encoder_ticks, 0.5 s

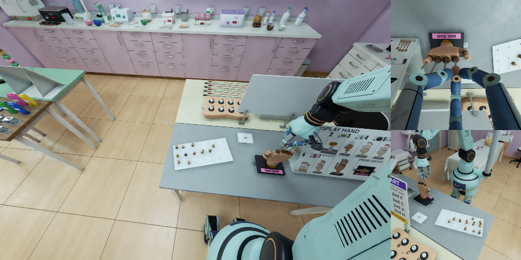R joints 24 11 113 5 51 -87, 377 -166 265, -1 2 -100, 51 86 1, 12, tips 0 -14 146, 12 7 146, -12 7 146. Torso joints 282. Base. Camera 45 216 763, 59 5 -81, 9 -100 0
2325,2174,3330,2108,2623,1063,12,0,-14,146,12,7,146,-12,7,146,282,0,0,2048

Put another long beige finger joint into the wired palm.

2322,2218,3359,2114,2549,1057,0,0,-10,144,6,4,143,-6,4,143,282,0,0,2048
